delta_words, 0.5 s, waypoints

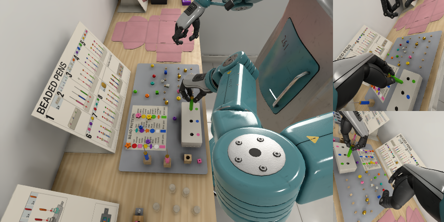R 68 448 605, 0 100 0, -88 0 -47, 15, tips 17 26 106, 17 68 108, 6 44 74. L 86 509 386, 0 100 0, 85 0 -53, 4, tips 15 -38 124, 24 -55 125, 6 -58 125. Base. Camera 660, -1 84 55, 100 1 0

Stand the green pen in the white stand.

R up 1 tipaway 0 open 1t500500500i500500500m500500500 L right 5 down 7 away 25 tipaway 0 close 4t501493498i499503499m500503499
